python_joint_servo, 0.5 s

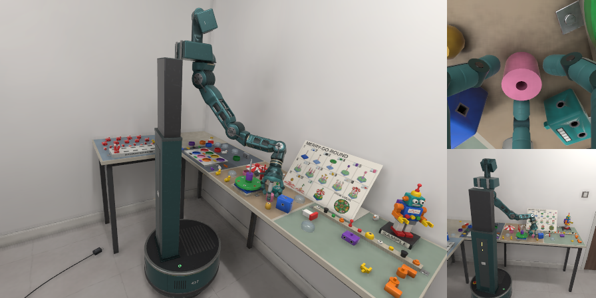R joints 55 37 51 -40 -83 -95, 307 -453 832, 0 0 -100, 73 68 0, 48, tips 0 -32 152, 28 16 152, -28 16 152. Torso joints 726. Base. Camera -388 -1226 1391, 44 84 -32, 90 -43 9
arm.servo_j([0.966, 0.638, 0.894, -0.697, -1.449, -1.655])
arm.gripper.move(0.048)
arm.move_thumb(0.000, -0.032, 0.152)
arm.move_index(0.028, 0.016, 0.152)
arm.move_middle(-0.028, 0.016, 0.152)
torso.move(0.726)
base.move(0.000, 0.000, 0.000)

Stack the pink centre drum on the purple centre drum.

arm.servo_j([0.966, 0.639, 0.889, -0.698, -1.446, -1.652])
arm.gripper.move(0.034)
arm.move_thumb(0.000, -0.023, 0.152)
arm.move_index(0.020, 0.012, 0.152)
arm.move_middle(-0.023, 0.013, 0.152)
